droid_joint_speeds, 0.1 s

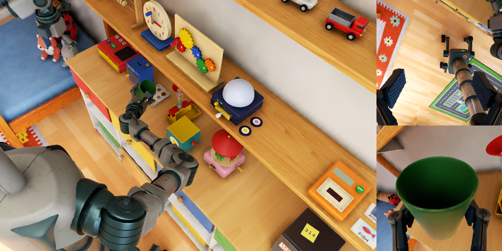R joints 54 11 -86 79 -24 -56 -56, 643 60 267, 95 20 -24, 5 -86 -50, 65. L joints 108 49 -83 95 104 -109 49, 479 268 561, 0 0 -100, 0 -100 0, 96. Torso joints 502. Base. Camera -153 -457 1365, 53 20 -82, 39 -92 2

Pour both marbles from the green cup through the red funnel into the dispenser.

[-0.27, -0.11, 0.24, -0.27, -0.54, 0.23, 0.83, 0.43, 0.00, 0.00, 0.00, 0.00, 0.00, 0.00, 0.00, 0.00, 0.000, 0.000, 0.000, 0.00]
